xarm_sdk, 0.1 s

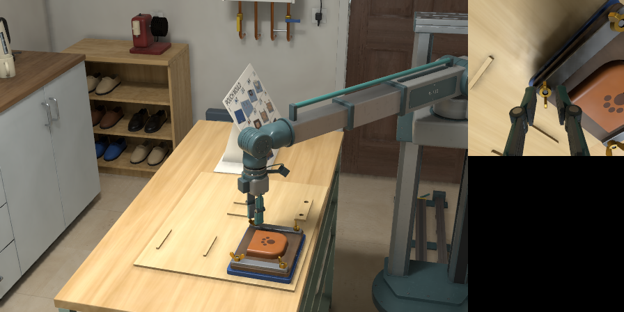R 671 -555 72, 0 0 -100, 72 69 0, 26. Base. Camera 2163 -218 996, -87 -23 -43, -25 97 -2
arm.set_servo_cartesian([671.3, -555.0, 71.8, 179.7, 0.0, 133.6])
arm.set_gripper_position(230)
base.move(0.0, 0.0, 0.0)

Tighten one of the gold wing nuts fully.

arm.set_servo_cartesian([671.0, -554.9, 70.6, 179.8, 0.0, 133.5])
base.move(0.1, 0.0, 0.0)
